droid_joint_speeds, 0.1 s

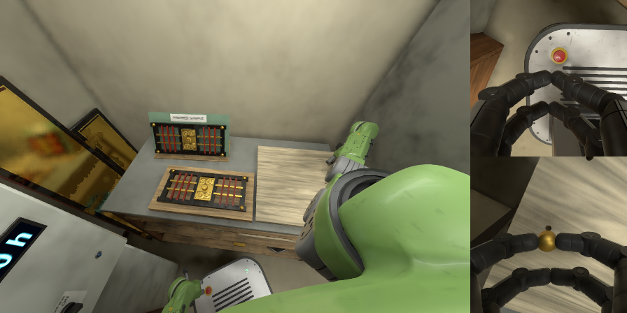R joints 62 41 29 21 145 110 -8, 359 -717 807, 1 0 -100, -1 100 0, 13, tips 19 -15 130, 18 13 130, -18 8 128, -18 -5 128. L joints -27 -28 -8 94 19 -68 136, 159 156 492, 0 0 -100, 0 -100 0, 0, tips 18 9 146, 18 -4 146, -18 -6 146, -18 7 146. Torso joints 655. Base. Head -22 50. Camera 102 -32 1497, 59 -24 -77, -38 -92 0

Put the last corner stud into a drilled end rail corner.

[-0.06, -0.48, 0.67, 0.13, -0.25, 0.47, -0.18, 1.00, 0.000, 0.000, 0.000, 0.000, 0.000, 0.000, 0.000, 0.000, 0.000, 0.000, 0.000, 0.000, 0.01, 0.00, 0.00, 0.00, 0.00, 0.00, -0.01, 1.00, 0.000, 0.000, 0.000, 0.000, 0.000, 0.000, 0.000, 0.000, 0.000, 0.000, 0.000, 0.000, 0.000, 0.000, 0.000, 0.00, 0.00, 0.00]
